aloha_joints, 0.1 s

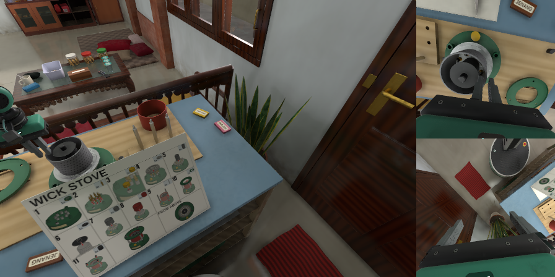R joints 164 71 -126 110 -57 115 -141, 390 -426 543, 0 0 -100, 0 100 0, 110. L joints 112 79 -119 102 92 -81 52, 511 524 210, 1 0 -100, -51 86 0, 12. Torso joints 687. Base. Head 0 47. Camera 133 0 678, 68 0 -73, 0 -100 0
[1.949, 1.385, -2.076, 1.783, 1.603, -1.417, 0.912, 0.11, 2.868, 1.238, -2.206, 1.925, -0.993, 2.012, -2.453, 1.00, 0.687, 0.000, 0.000, 0.000, 0.000, 0.819]

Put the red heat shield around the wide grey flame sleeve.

[1.973, 1.349, -2.037, 1.766, 1.634, -1.475, 1.005, 0.11, 2.867, 1.238, -2.206, 1.924, -0.994, 2.011, -2.454, 1.00, 0.687, 0.000, 0.000, 0.000, -0.002, 0.818]
